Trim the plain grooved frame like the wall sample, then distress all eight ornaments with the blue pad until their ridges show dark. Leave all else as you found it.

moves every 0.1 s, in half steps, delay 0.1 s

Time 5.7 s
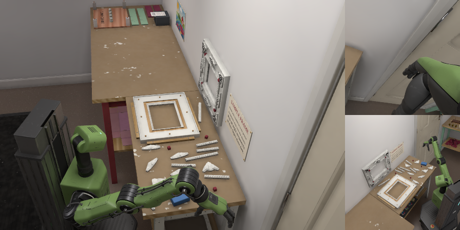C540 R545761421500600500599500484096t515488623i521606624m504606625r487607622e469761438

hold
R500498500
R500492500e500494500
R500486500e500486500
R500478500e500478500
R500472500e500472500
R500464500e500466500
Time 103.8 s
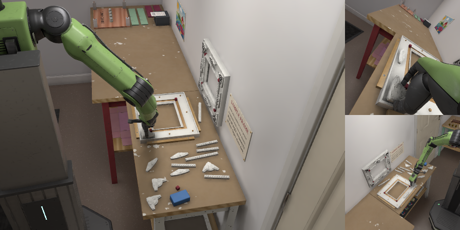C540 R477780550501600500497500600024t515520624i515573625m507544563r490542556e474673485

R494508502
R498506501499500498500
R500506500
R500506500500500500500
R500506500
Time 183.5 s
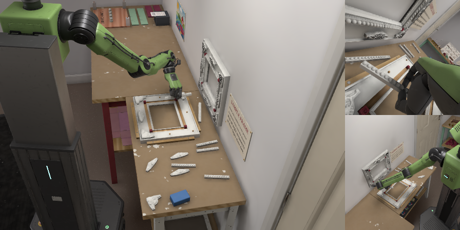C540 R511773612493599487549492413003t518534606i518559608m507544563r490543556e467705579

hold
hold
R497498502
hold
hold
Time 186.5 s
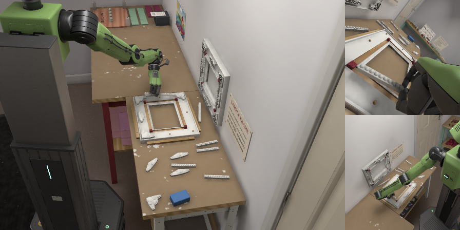C540 R485780621492599487518488402003t517534606i518559608m507545563r490543556e454704594

R507534492519504475500
R504520495510502487500
R501506502
R500500503502500499500
hold
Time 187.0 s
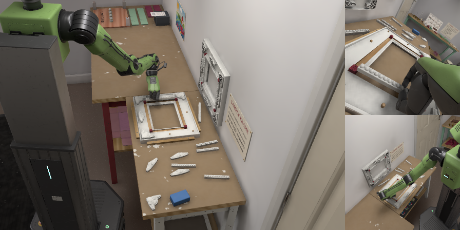C540 R486784621504600496515496401003t517534606i518559608m507545563r490543556e453709587

hold
R499500498494504505500
R500502500489506509500
R500504503493506508500
R500508500
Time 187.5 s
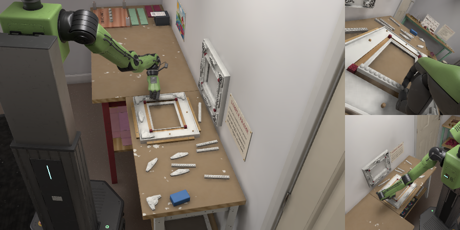C540 R486785621499600491512492401003t517534606i518559608m507545563r490543556e453705593

R502506499501500502500
R506504501503500500500
R506508501506500495500
R502514499509500488500
R498512497
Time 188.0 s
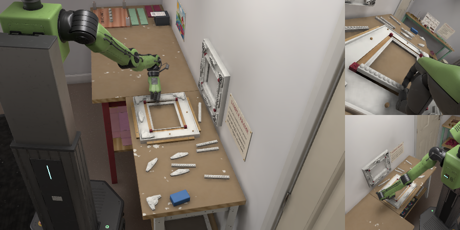C540 R487787621502600495512495401003t517534606i518559608m507545563r490543556e453706592

R497508500505500496500
hold
R498504504t501505498
hold
R498502504
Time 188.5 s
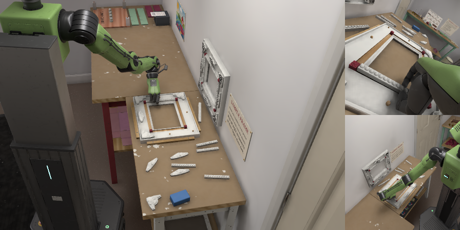C540 R487789621504600497512497401003t517534606i518559608m507545563r490543556e453706591

hold
R500502500
R500502500500500500500
hold
hold
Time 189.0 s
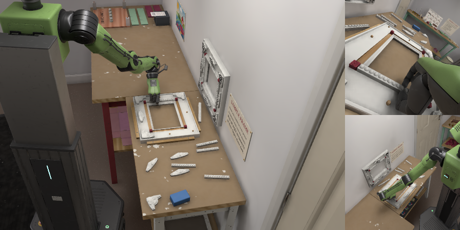C540 R487789621503600498512497401003t517534606i518559608m507545563r490543556e453706591

R500500500t501504498i501495497
R499498498t500501499i500498499
Rt500499500i500501500
Rt500498500i500502500
Rt500496501i500504500
R500496500
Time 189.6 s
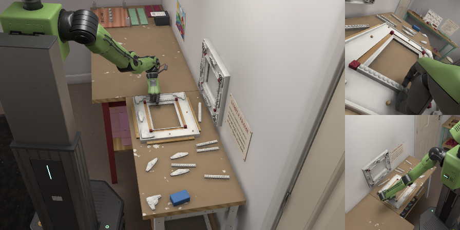C540 R487789621504600497512497401006t517532606i518561608m507545563r490543556e453707591

R500490500499500498500t500498500
R500486500t500505500i500495500m500499511r500497510
R499486498
R501486502499500498500r500498509
R510490503498500501500i501495500
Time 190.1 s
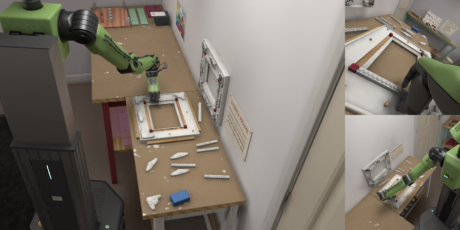C540 R487786621505600497512496401001t517534607i518558608m507543573r490540565e453708589

R519494505498498504500t501502500i501495500
R525498506499498506500i501495500
R524502504501500504500t500502499i500496499
Rt500503499
R504504502t500503500
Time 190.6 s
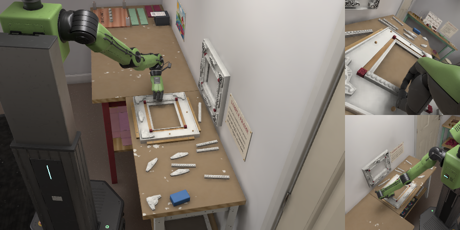C540 R492785622501600496512496401000t518537606i519552608m507543574r490540566e456702594

R500512500504498499500t500504500i500499500
R500518500506498498500t500504500
R499518498t500501499i500499499
R498512497502500499500t501503498i501497499m500500498r500501498
R499512496m500500497r500500497
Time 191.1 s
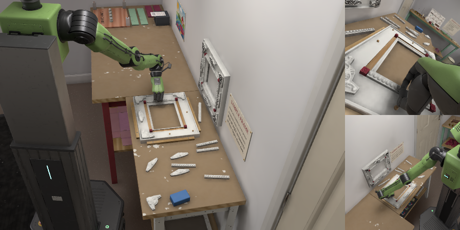C540 R492787623503600500513499401000t517539605i519552606m507543574r490540566e455702594

Rm500500497
R500508497m500500497r500500497
R499496498497500500500
R498478501496500498500m500500497r500501498
R500460503495500496500i500497499r500501498
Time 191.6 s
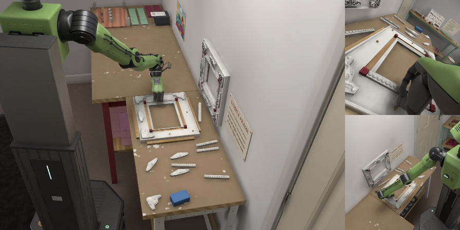C540 R492786623503600498513498401000t518540606i520551607m507544569r490541561e455704592

R498450501496500495500t500504498i500496498m500500497r500501498
R498464497498500497500t500505498r500501497
Ri501495497m500500497
R500498500t501506497m500501498r500501497
Rm500501498
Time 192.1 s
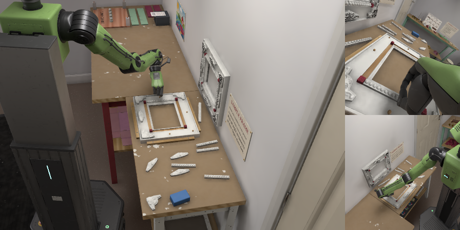C540 R492779623506600496513496401000t517540606i520550607m507544565r490542558e456707588

Rt501504498i500496498m500501498r500501498
Rt500502500i499498500m500500499r500500499
R497500500t500501499i499499499m500500501r500499502
Ri500499499m500499503r500499503
Rm500499503r500499503
